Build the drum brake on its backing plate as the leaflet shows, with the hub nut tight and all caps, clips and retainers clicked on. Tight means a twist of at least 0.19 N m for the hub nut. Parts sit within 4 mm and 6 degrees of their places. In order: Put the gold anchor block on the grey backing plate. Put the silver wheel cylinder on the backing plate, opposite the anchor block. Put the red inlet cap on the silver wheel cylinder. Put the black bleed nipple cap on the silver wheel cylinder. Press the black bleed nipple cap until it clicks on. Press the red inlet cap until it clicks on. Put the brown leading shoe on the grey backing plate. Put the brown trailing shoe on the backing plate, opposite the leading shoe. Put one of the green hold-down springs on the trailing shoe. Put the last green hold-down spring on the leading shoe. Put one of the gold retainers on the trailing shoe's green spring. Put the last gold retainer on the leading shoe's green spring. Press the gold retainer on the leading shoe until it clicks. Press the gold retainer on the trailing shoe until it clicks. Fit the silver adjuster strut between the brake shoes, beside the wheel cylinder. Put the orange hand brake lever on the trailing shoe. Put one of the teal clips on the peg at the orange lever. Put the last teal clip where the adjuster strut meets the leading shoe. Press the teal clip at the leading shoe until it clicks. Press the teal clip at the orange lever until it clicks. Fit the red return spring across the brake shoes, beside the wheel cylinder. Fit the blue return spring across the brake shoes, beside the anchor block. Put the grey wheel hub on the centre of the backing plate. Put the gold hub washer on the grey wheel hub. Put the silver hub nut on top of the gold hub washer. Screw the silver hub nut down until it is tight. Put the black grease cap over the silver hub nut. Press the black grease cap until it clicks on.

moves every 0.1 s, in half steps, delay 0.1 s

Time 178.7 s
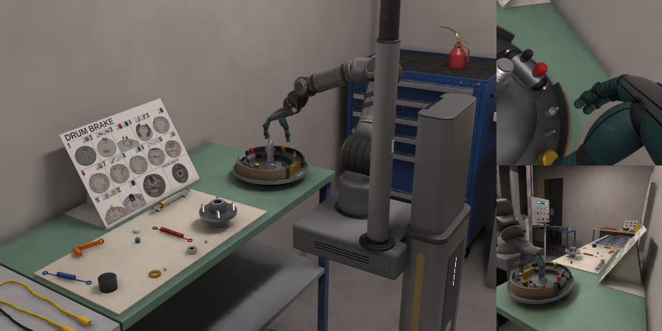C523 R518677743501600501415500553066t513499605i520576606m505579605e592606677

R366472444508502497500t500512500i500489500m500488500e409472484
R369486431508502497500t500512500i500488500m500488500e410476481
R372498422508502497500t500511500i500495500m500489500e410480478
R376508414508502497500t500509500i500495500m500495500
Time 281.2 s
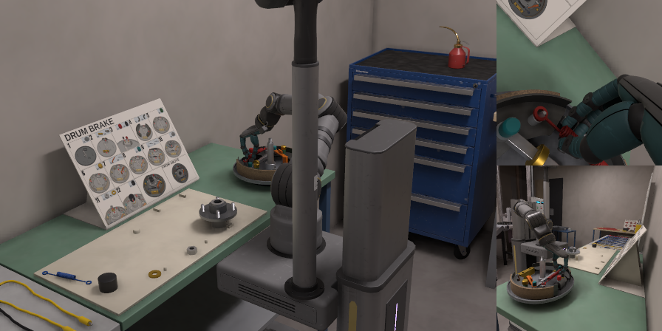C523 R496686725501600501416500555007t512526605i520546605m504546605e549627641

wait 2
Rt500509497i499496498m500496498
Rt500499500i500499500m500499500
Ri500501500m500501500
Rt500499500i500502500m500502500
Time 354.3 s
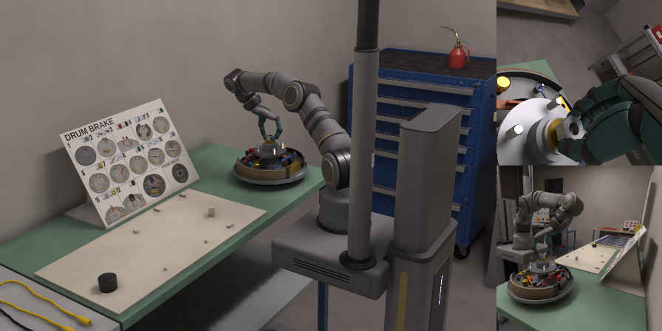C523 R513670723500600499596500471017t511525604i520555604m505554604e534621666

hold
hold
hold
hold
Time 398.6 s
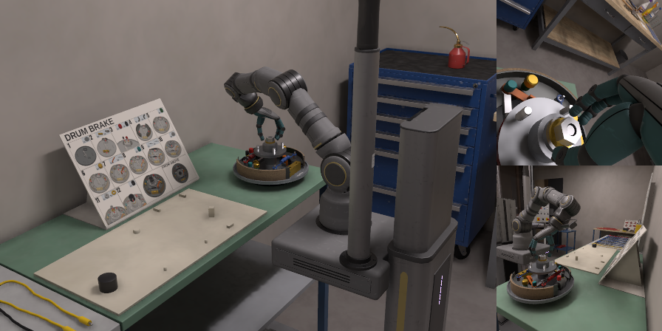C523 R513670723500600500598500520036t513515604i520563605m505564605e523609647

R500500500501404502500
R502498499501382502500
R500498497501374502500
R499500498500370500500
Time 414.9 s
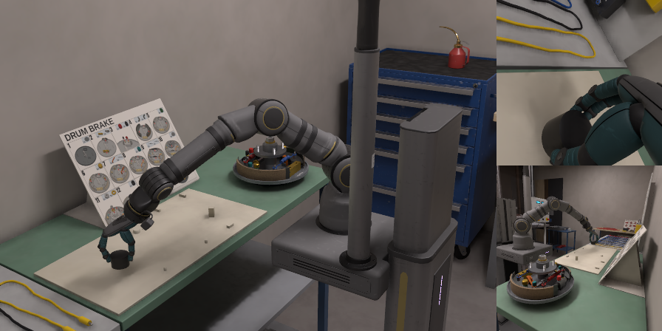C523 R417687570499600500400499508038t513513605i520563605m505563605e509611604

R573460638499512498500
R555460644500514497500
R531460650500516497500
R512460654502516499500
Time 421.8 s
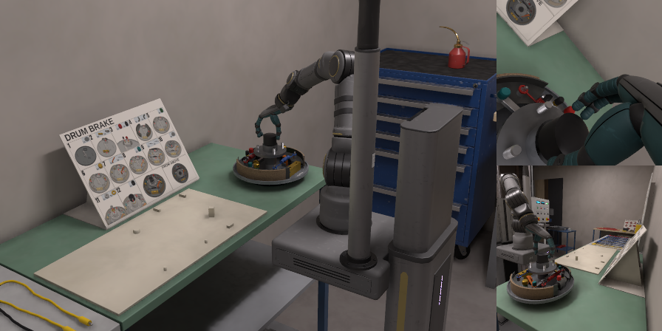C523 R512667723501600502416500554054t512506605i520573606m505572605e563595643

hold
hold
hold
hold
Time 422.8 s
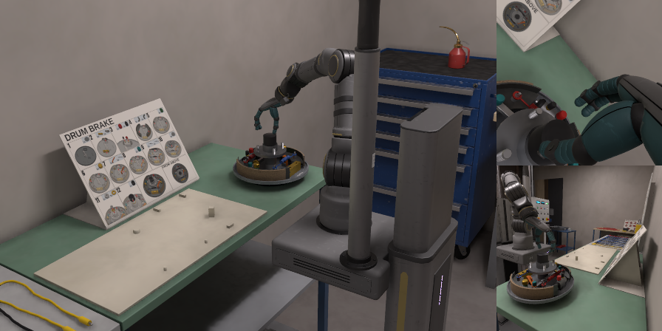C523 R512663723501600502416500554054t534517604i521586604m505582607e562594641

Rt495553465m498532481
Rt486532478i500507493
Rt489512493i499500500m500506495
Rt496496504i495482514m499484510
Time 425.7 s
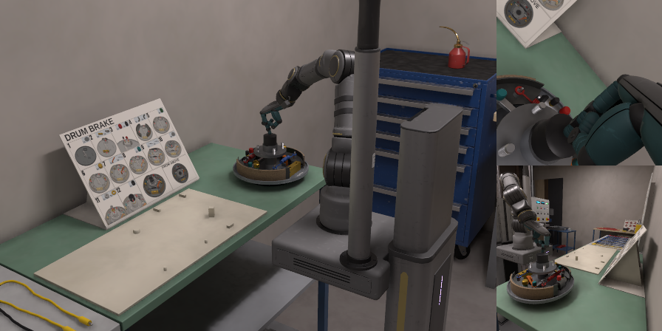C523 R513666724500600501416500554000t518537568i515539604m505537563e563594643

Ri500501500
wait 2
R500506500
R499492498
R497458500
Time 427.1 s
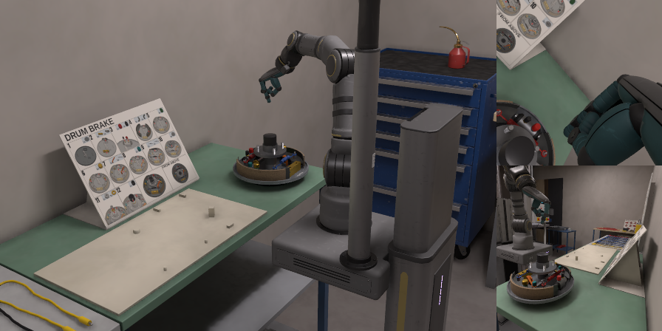C523 R513637724501600501416500554000t518537567i515540604m505537563e561592638

hold
R498498501
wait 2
Rt499500507i499508502m500500503
Rt498493525i499524504m499502518
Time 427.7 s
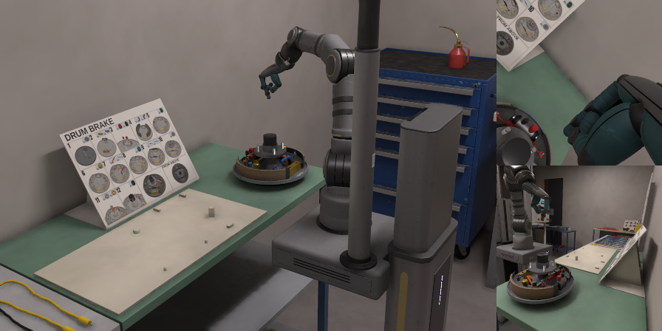C523 R513635724501600501416500554000t518537567i515540605m505537563e560592638

Rt496473536i501536503m498519535
Rt496457529i502543498m499546538
Rt497460515i501529497m499545526
Rt498473502i503517496m500536509
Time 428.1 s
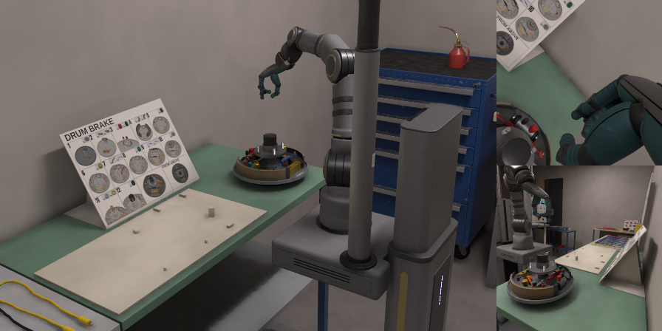C523 R513635724501600501416500554032t515517602i515572608m504552596e560592638

Rt499488498m500518500
hold
Rm500504500
hold
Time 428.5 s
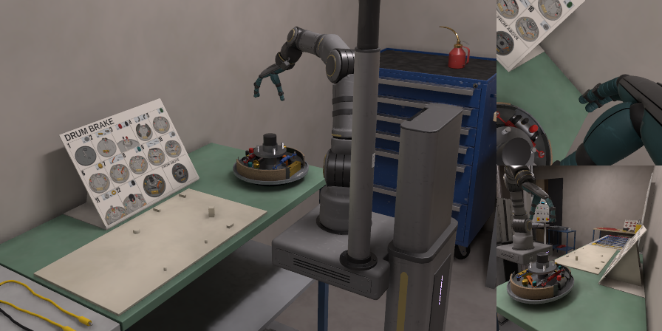C523 R513635724501600501416500554081t513491603i518589604m503588605e560592638

Rt500499500
hold
hold
hold
hold
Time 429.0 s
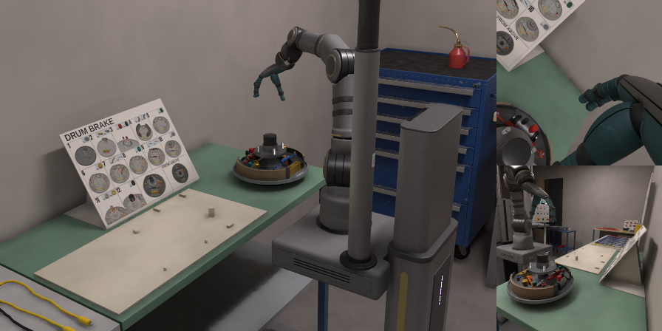C523 R513635724501600501416500554081t513489603i518589604m503590605e560592638

hold
hold
hold
hold
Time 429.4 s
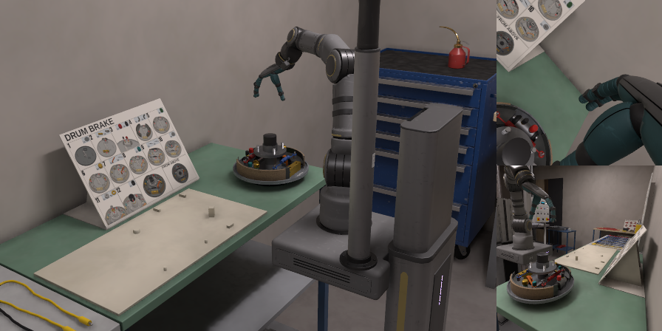C523 R513635724501600501416500554081t513489603i518589604m503590605e560592638

hold
hold
hold
hold
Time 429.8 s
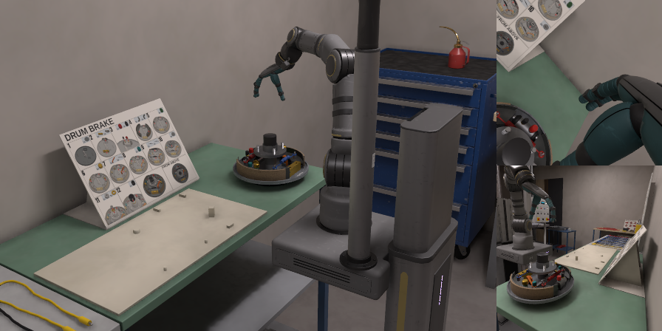C523 R513635724501600501416500554081t513489603i518589604m503590605e560592638

done
